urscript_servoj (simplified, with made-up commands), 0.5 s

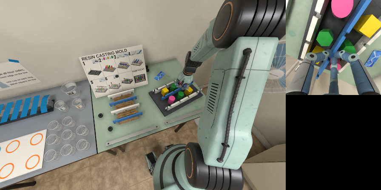R joints 28 29 111 5 31 -41, 398 -227 887, 2 -4 -100, 99 16 2, 3, tips 0 -13 147, 6 6 144, -6 6 144. Torso joints 278. Base. Camera 38 187 1515, 51 -18 -84, -33 -94 0
servoj([0.4866, 0.5015, 1.9394, 0.0811, 0.5442, -0.7072])
rq_move(249)
set_thumb([0.000, -0.013, 0.147])
set_index([0.006, 0.006, 0.144])
set_middle([-0.006, 0.006, 0.144])
set_torso([0.278])
set_base([0.000, 0.000, 0.0000])

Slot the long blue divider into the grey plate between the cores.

servoj([0.4882, 0.5231, 1.9366, 0.1013, 0.5272, -0.7266])
rq_move(255)
set_thumb([0.000, 0.005, 0.137])
set_index([-0.008, -0.006, 0.133])
set_middle([0.007, -0.006, 0.134])
set_base([0.000, 0.000, -0.0003])
